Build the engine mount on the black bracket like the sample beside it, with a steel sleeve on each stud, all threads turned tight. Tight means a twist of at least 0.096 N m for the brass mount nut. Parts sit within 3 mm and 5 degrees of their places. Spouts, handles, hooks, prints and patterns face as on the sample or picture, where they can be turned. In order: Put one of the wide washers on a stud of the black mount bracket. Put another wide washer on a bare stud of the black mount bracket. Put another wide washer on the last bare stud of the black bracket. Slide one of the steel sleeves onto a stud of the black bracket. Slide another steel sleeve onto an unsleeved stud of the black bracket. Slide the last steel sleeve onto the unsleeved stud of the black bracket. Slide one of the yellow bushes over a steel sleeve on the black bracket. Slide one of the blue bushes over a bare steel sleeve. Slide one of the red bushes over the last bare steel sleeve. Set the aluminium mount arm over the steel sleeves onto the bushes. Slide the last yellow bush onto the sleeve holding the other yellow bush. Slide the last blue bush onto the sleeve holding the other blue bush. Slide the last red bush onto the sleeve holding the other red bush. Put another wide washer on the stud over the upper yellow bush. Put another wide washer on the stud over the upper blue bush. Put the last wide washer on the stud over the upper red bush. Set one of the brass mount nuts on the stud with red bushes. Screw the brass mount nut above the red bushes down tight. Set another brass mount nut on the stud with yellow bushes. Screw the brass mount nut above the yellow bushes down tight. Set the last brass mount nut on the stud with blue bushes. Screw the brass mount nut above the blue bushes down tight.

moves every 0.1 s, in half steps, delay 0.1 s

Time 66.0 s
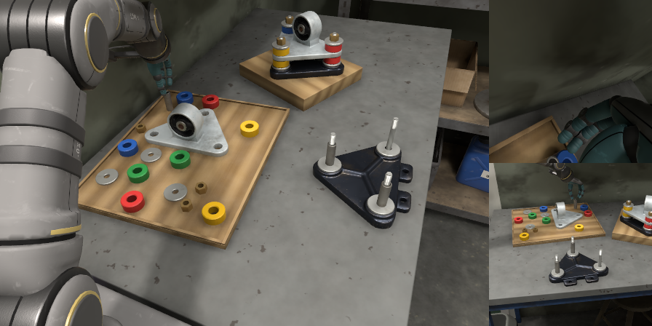C542 R448608439500600500503500600027t512520605i520560606m506560606e451536339

R503502499t500505500i500496500m500496500
R504518498t500507500i500494500m500494500
R505536496t500507500i500494500
R502536497t500507500i500494500m500494500
R502524497t500501500i500494500m500494500
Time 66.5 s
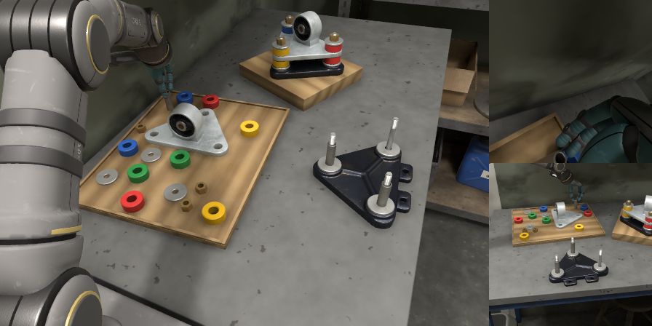C542 R448612439500600500503500600016t512526605i520554606m506554606e451537339

Ri500494500m500494500
Rt500499499i500493499m500499499
Rt500504499i499498499m500498499
Rt501509498i499499499m499498499
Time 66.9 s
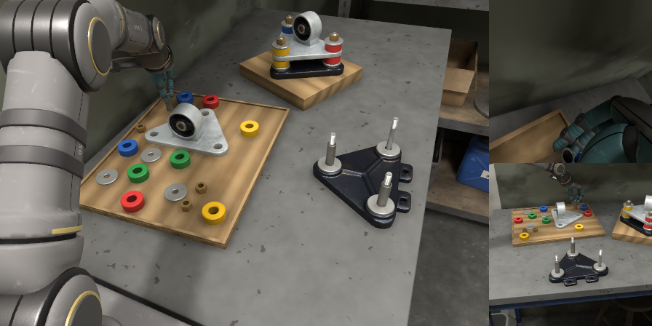C542 R448614439500600500503500600011t512525605i521548606m506550605e451538340

Rt501511497m499497499
Rt501509498i499498499
Rt501507498i499497499m500496498
R502498501i499496499
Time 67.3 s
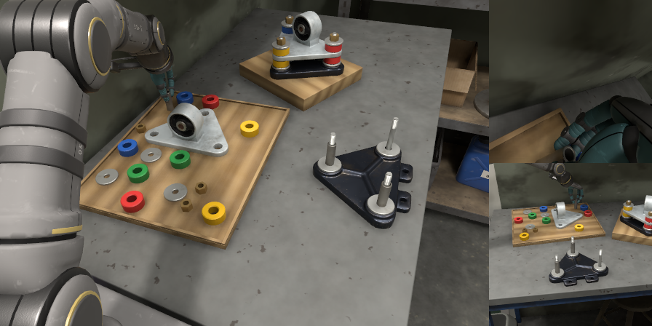C542 R448614439500600500503500600009t513529605i520550605m505550605e451538340

R503490499
R506482499
R517468492
R532462485
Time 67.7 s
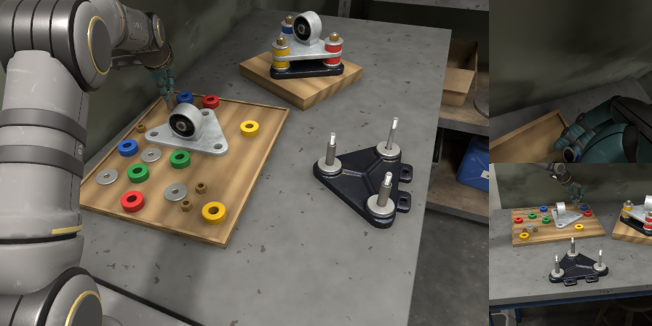C542 R448612439500600500503500600009t513528605i520549605m505550605e451537339

R558464474
R582470464
R607476457
R618476452
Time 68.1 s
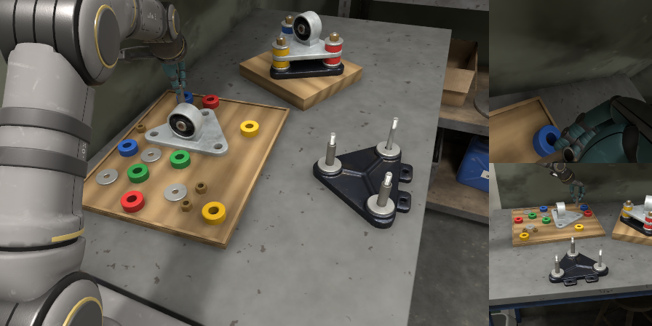C542 R459606434500600500503500600009t513528605i520549605m505550605e456533335

R621476450
R623476448
R625476447t500507498i500497499m500496499
R625478447
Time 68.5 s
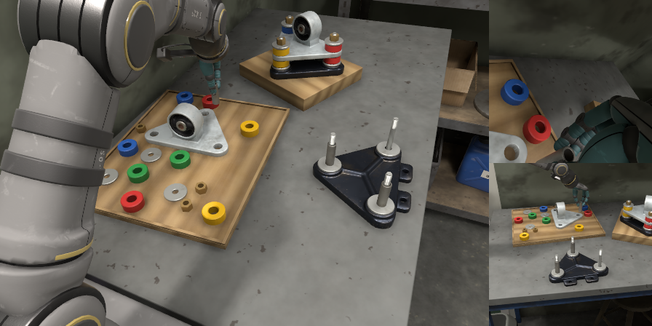C542 R480603426500600500503500600009t513528605i520549605m505550605e466528328

R625476447
R623478448
R623478448
R624478449
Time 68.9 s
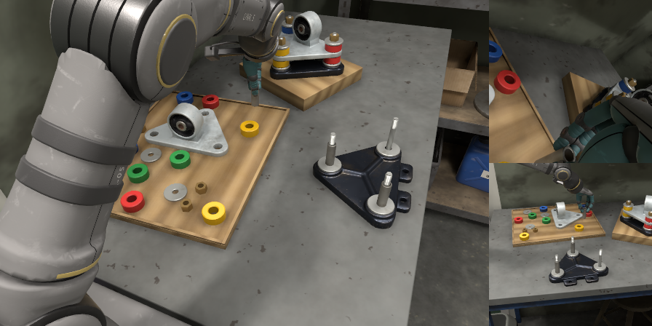C542 R501599417500600500503500600009t512528605i520549605m505550606e476527321

R624476449
R624476449
R623478448
R623478448
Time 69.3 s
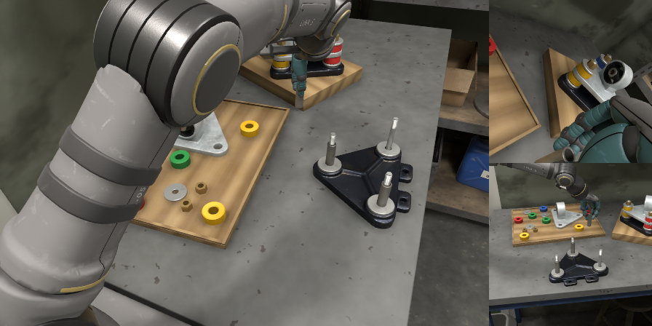C542 R523595408500600500503500600009t512528605i520549605m505550606e485530317

R623478448
R621478450i499497499
R615478452t500508498i499496499m500495498
R605482456t500509498
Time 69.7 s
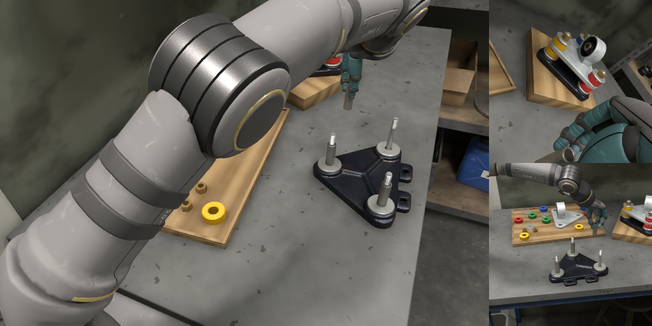C542 R544591399499600500503500600009t512528605i520549605m505550606e493537315

R589488461
R571496471
R548504479t501509497
R528510488
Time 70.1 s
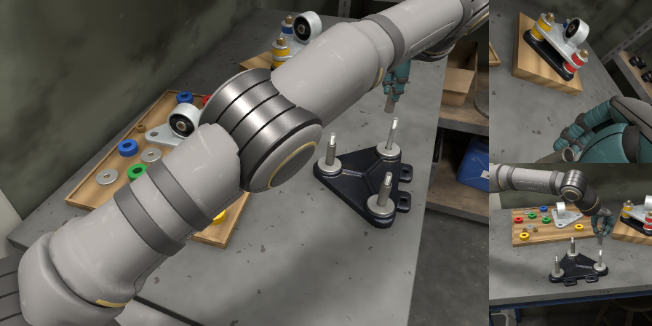C542 R559589393499600500503500600009t511528605i520549606m506550606e500550318

R513510495
hold
hold
hold
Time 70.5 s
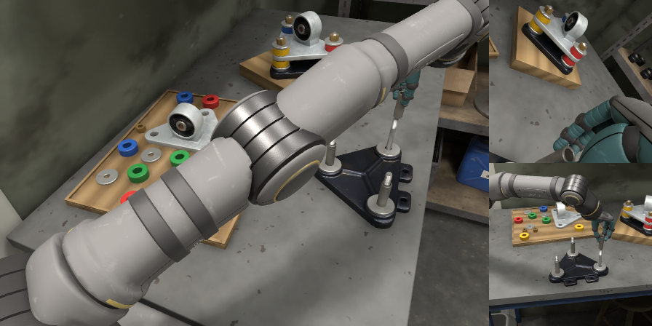C542 R562591391500600500503500600008t511529604i520549606m506550606e502557320

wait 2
Rt502509498m499494498
R499500502503500499500
R499502502
R500504500
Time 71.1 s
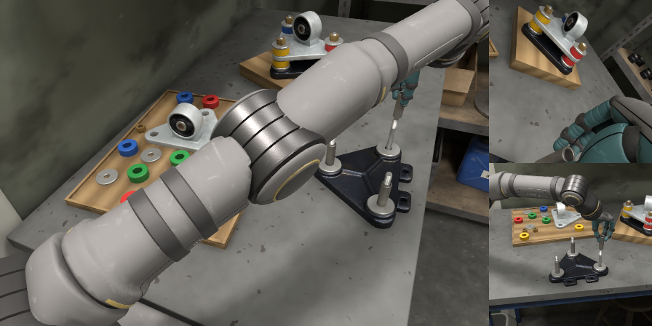C542 R562591392500600500503500600008t512529605i520549606m505550606e502556320

R500506500
R500510500
R500512500
R500514500
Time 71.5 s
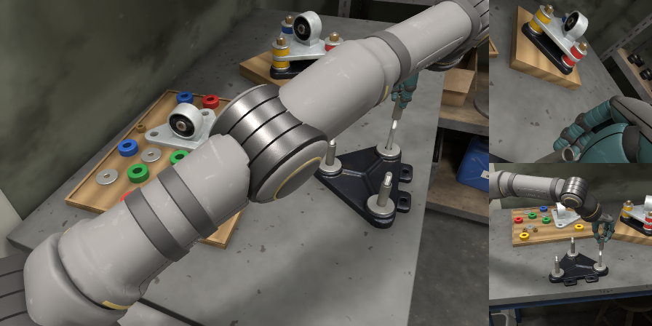C542 R562592392500600501503499600008t512529605i520549606m505550606e502554319

R500520500
R500532500
R500546500
R500556500
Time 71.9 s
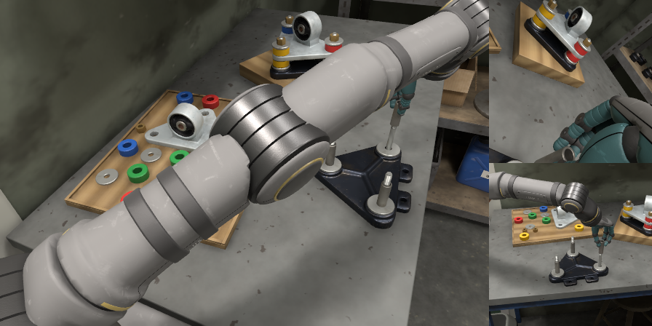C542 R562597392500600501503499600008t512529605i520549606m505550606e502554318

R500558500
R500552500
R502540501
R502530501t501507498i499497499m500497498
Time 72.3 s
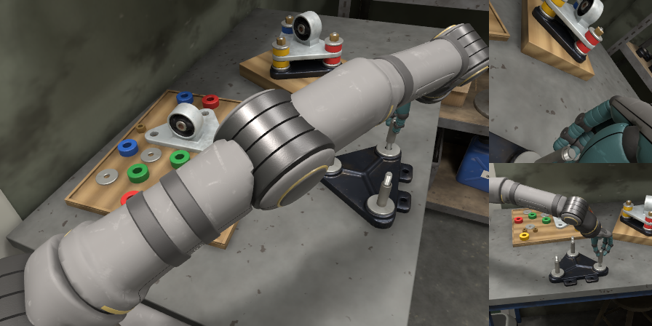C542 R562607392500600501503499600008t512528605i520549606m505549606e503554317

R502518501
R500510500
Rt501509497
Ri499496498
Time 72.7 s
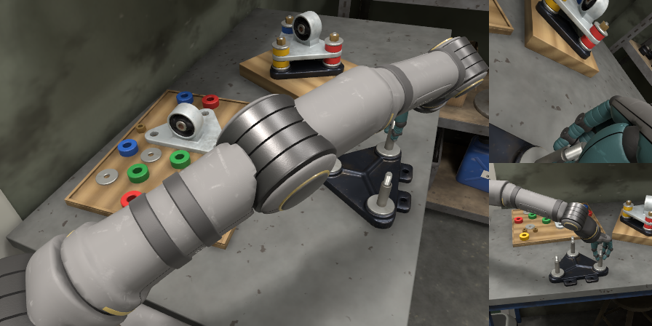C542 R562610392500600501503499600009t513528605i520549606m505549605e504555316

Rt500507498i500497499
hold
hold
Rt500503499i499498499m500498499
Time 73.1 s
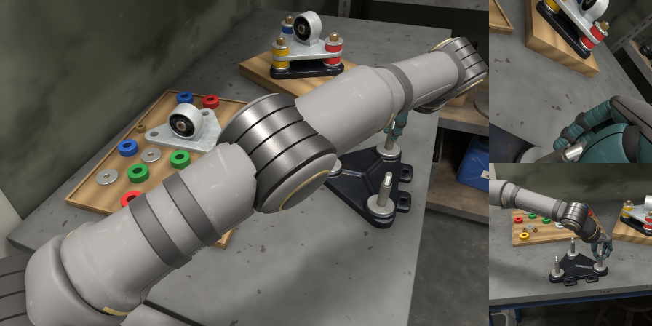C542 R562610392500600501503499600009t513528605i521549605m505549605e504555316

R502498501t501500500i499500500m500499500
Rt500499500i499501500m500501500
Rt500499500i500502500m500502500
Rt500498500i500503500m500503500
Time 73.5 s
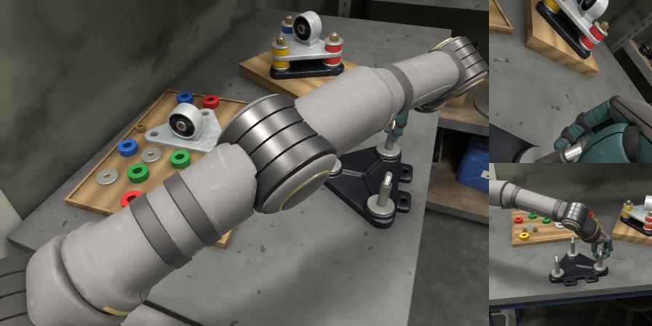C542 R562610392500600501503499600011t513526605i520550606m505550605e504555317

Rt500498500i500503500m500503500
Rt500495499i500506500m500506500
Rt500496500
Rt500498500
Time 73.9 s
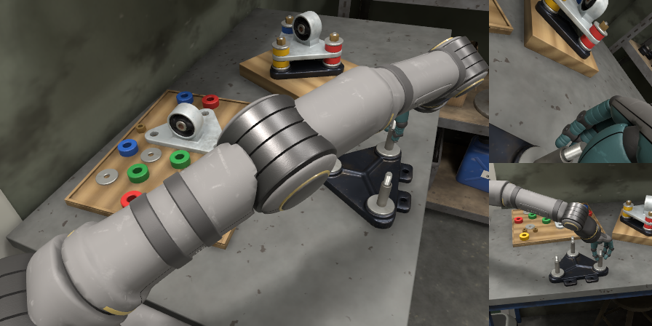C542 R562610392500600501503499600019t513523605i520554605m505554605e504556317

Ri500501500m500501500
R500492500t500495500i500506500m500506500
R500482500t500489500i500511500m500511500
R500464500t500486500i500514500m500514500
R497448501
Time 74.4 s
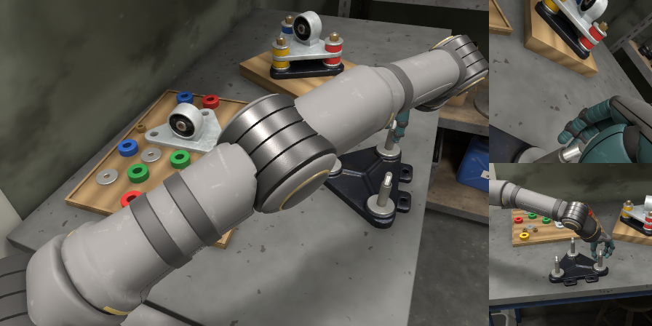C542 R562609392500600501503499600031t513518605i520561606m505561605e504555317

R478440507
R454444515
R420468528
R394498534
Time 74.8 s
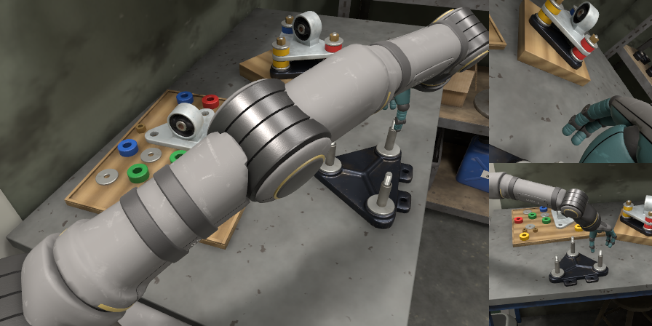C542 R559600393500600501503499600051t513508605i520571605m505571605e501550316

R376522539
R371532540
R370534542
R371534543
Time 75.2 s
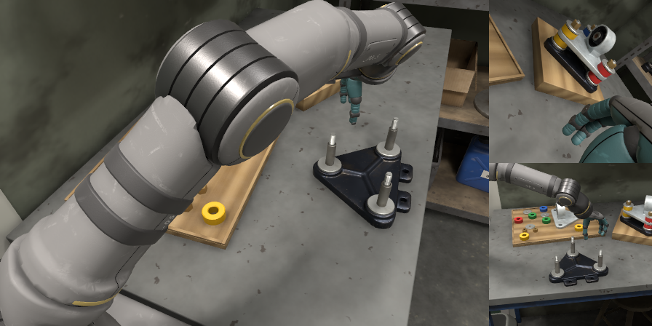C542 R540601399500600501503499600051t513507605i520571605m505571605e493536314

R371532543497500501500
R373532541
R378530540
R386528536
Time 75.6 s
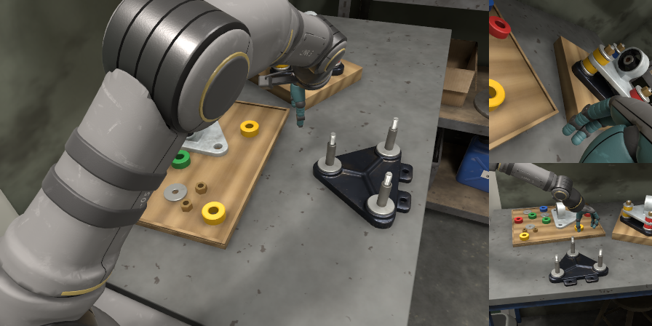C542 R517607407500600500503500600051t513507605i520571605m505571605e485530316

R404526531
R423528525
R450526517
R470524511
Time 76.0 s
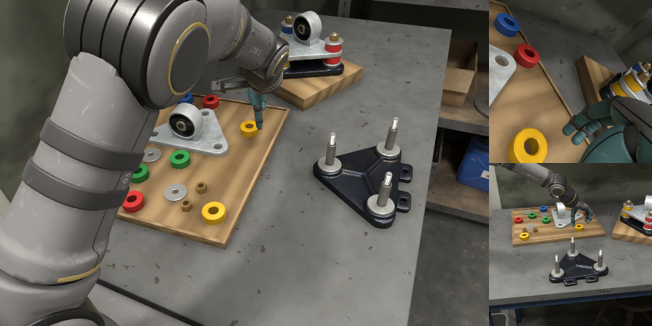C542 R499612412500600500503500600051t513507605i520571605m505571605e478528321

R489516505
hold
hold
hold
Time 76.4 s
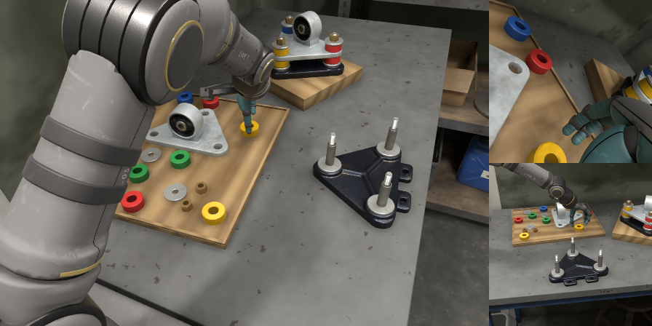C542 R495615414500600500503500600051t513507605i520571605m505571605e477529323

R500512500i500499500m500498500
R500524500t500504500i500495500m500495500
R500526500
R501516498i500495500m500495500
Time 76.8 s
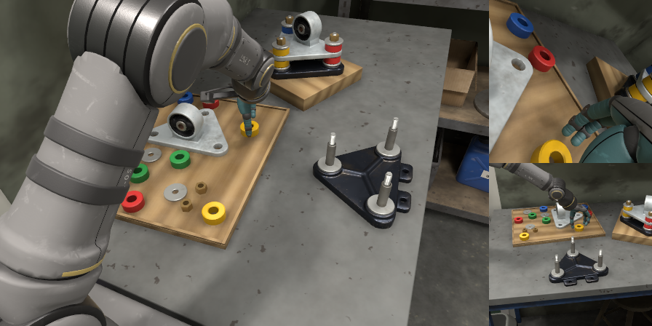C542 R495618414500600500503500600048t513509605i520569605m505569605e478530323

R501506498t500503500i500495500m500495500
Rt500504500i500495500m500495500
Ri500495500m500495500
Rt500505500i500494500m500495500
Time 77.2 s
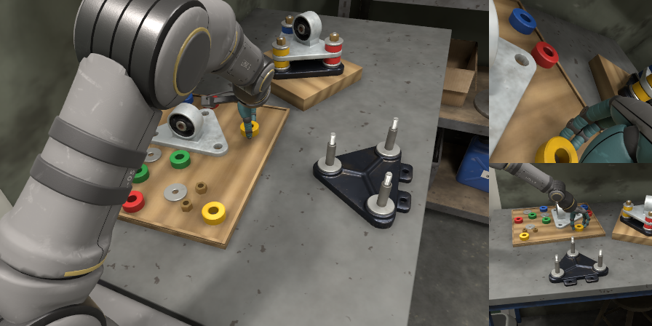C542 R495619414500600500503500600038t513513605i520563606m505563605e478531324

Rt500500499i500494500m500495500
Rt500507499i500496499m500497499
Rt501522495i499491498m500492497
Rt503535489i498487495m500487494
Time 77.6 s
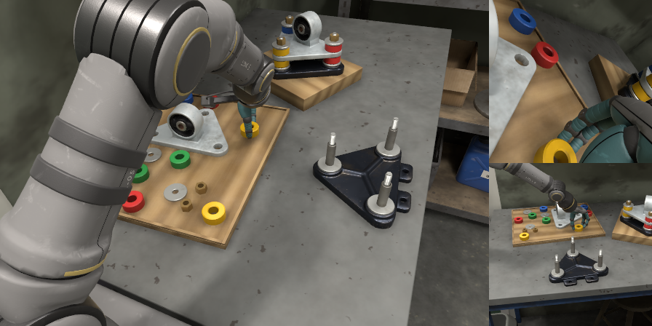C542 R495619414500600500503500600035t513512605i520559606m505560605e478531324

R501492498t504536487i498484495m500485494
R504482498t504536487i498482494m499483493
R510466492t504535487m499482493
R521456483
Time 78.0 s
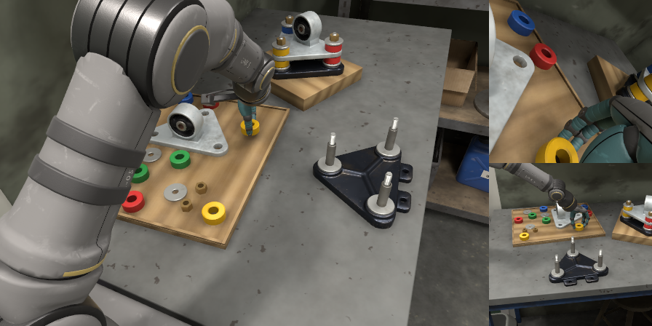C542 R495618413500600500503500600031t513516604i521559605m505560605e478530323

R541450468
R560450451
R577450436
R587448429
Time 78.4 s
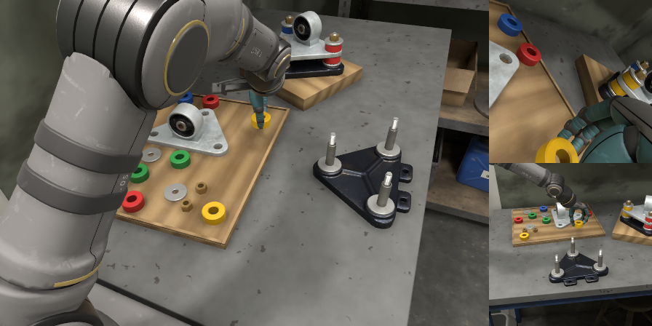C542 R503609408500600500503500600031t513516604i521559605m505560605e479527318

R593446423
R595444424
R588448427
R581456434
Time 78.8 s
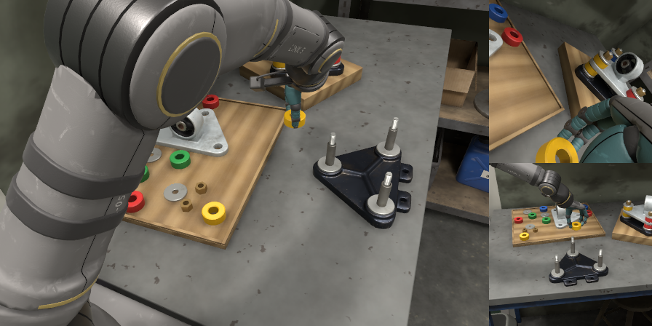C542 R519600395500600500503500600031t513516604i521559605m505560605e482524308

R569470445
R556484456
R537498470
R522508481
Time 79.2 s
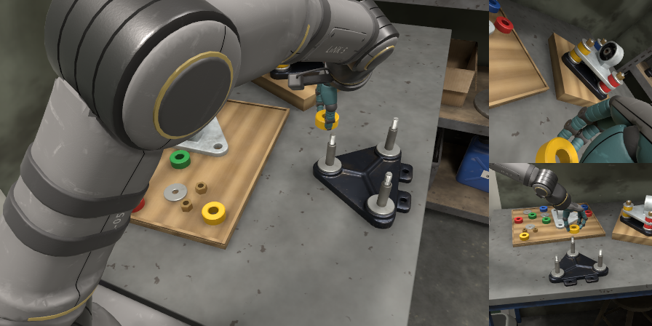C542 R530595385500600500503500600031t513516604i521559605m505560605e484523302

R510510492
hold
hold
hold
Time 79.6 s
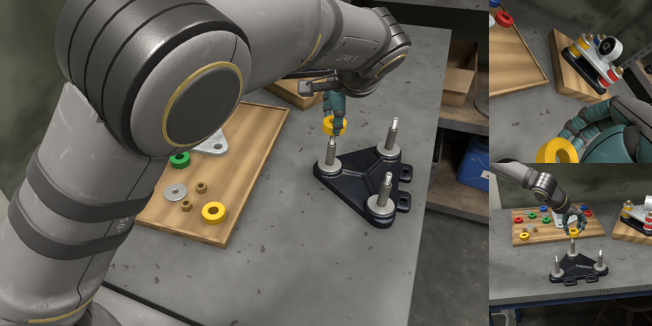C542 R532596383500600500503500600031t513516604i521559605m505560605e486524302

R499504497
R501512496
R501526496
R501534498
R500534500
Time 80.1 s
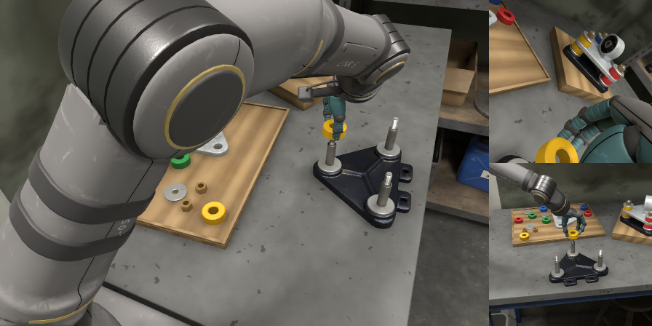C542 R532599383500600500503500600031t513516604i521559605m505560605e486524301

R500528500
R500520500t505535487i496481494
R500518500
R500522500
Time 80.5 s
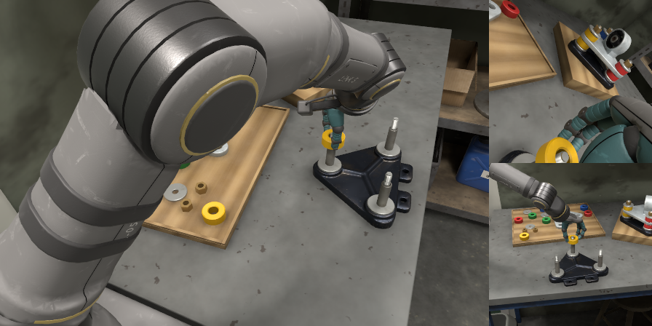C542 R532604383500600500503500600031t513516604i520559605m505560605e488526302

R500528500
R500536500
R500540500
R500544500
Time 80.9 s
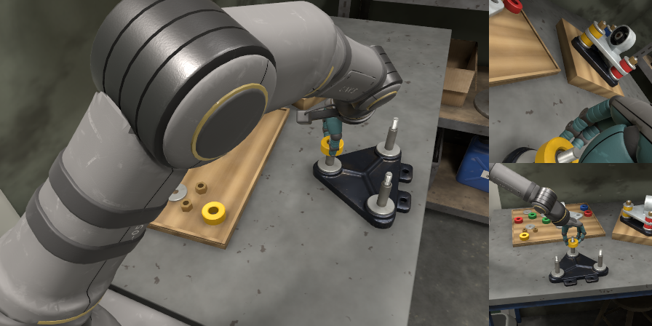C542 R532608383500600500503500600031t515516605i519559605m504559605e490527302

R500544500
R500540500
R501534498t501535487
R501526498
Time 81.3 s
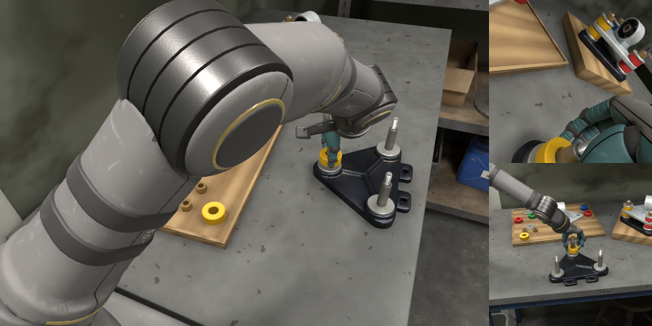C542 R532615383500600500503500600031t515516605i519559605m504559605e492529303

R501520498
R501516498
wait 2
R502506501t500527492i499486497m500487496
R502500501500500500500t500510498i500495499m500495499
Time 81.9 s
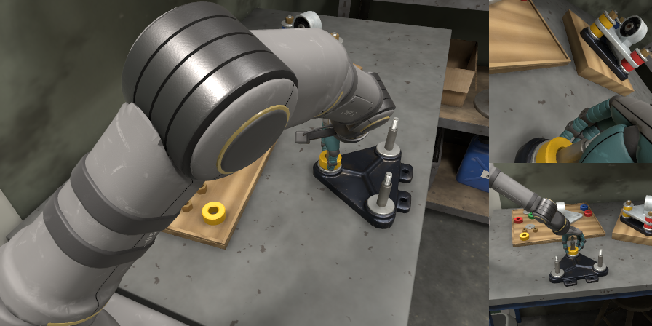C542 R532616383500600500503500600031t514516604i519559605m504559605e493530303

R502500501t500499500i500501500m500501500
Rt500499500m500501500
Rt500499500i499502500m500502500
Rt500499500i500502500m500502500
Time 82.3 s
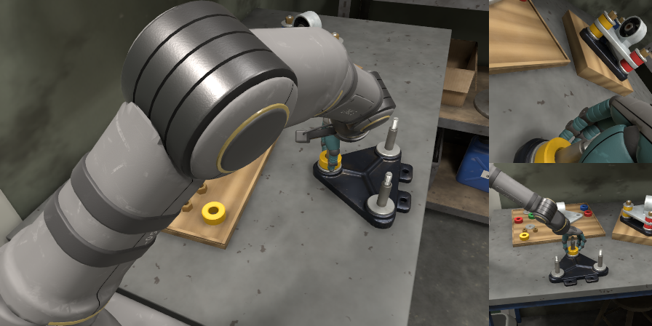C542 R532616383500600500503500600036t514513605i519561605m504561605e493530303

Rt500495500i500506500m500506500
R500500500t499494500i500509500m501508500
Rt499496500i500506500m501506500
R500498500t499500500i501502500
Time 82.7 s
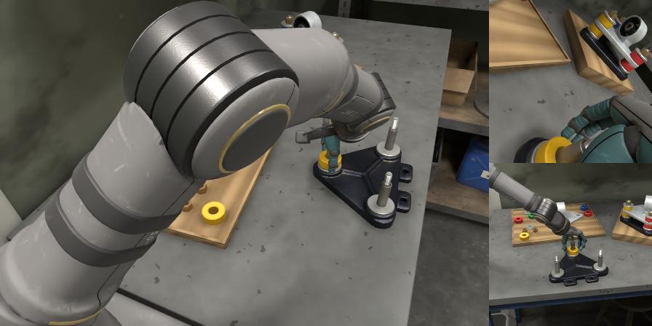C542 R532616383500600500503500600047t514508605i519568605m505567605e493530303

R500490500t499499500i501502500m500503500
R499480502t499500500
R495462504m500502500
R489448509
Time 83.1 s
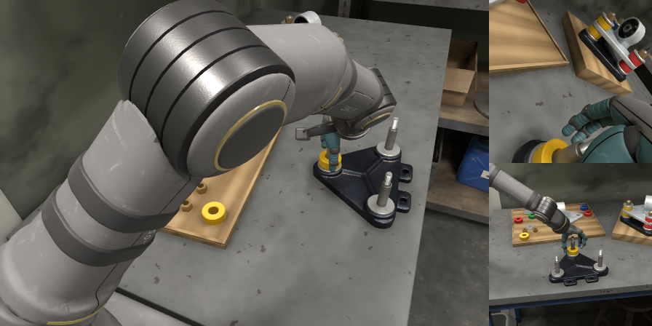C542 R532614383500600500503500600050t513508605i520570605m505570605e492529303

R471440524500502500500
R452444542500506500500
R426466563500508500500
R408490578500508500500
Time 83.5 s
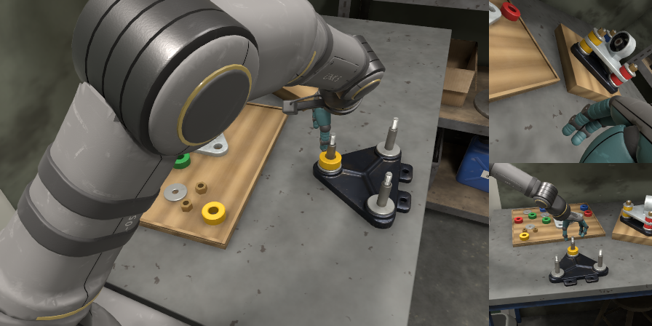C542 R527604388501600500505500600051t513508605i520571605m505571605e487525304

R397508587500510500500
R395514591500510500500
R393514589500510500500
R393514589500510500500
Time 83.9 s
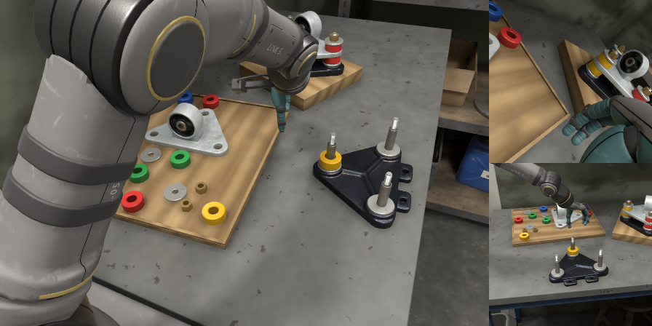C542 R509605402501600500511500599051t513508605i520571605m505571605e479523312

R394512588502510501500
R395512591502510501500
R394514588500510500500
R393514589500510500500
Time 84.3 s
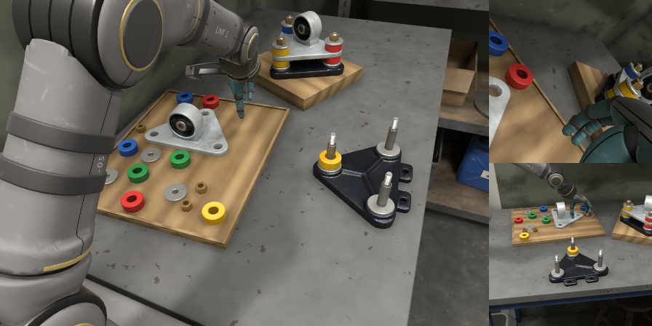C542 R490608418500600500517500599051t513508605i520571605m505571605e470525323

R393514589500510500500
R394514588502510501500
R399514584500510500500
R407512577500510500500
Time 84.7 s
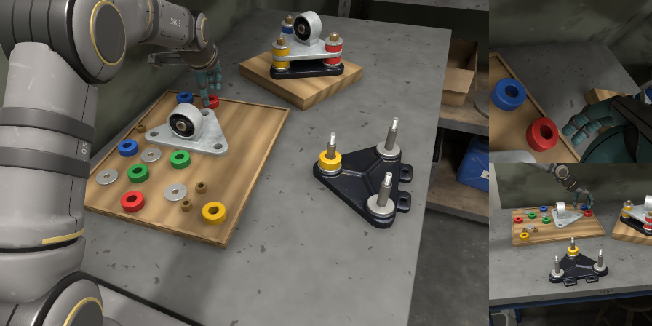C542 R472610433500600500523500597051t513508605i520571605m505571605e457532335

R423514564500508500500
R438516552502506501500
R460520533503504499500
R477520520
